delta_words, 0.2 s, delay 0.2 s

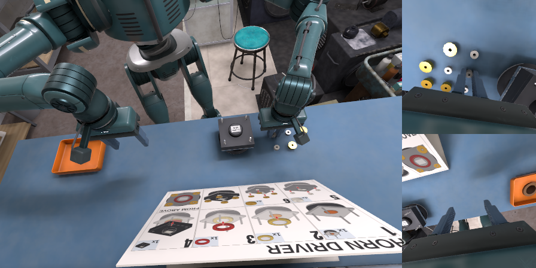R -235 423 200, -1 100 -1, -100 -1 -6, 68. L 157 571 275, 0 100 0, -100 0 -6, 15. Base. Camera 587, -12 89 45, 99 13 0

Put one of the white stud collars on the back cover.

R right 0 L left 3 up 38 away 1 ccw 11 close 6 B500500500
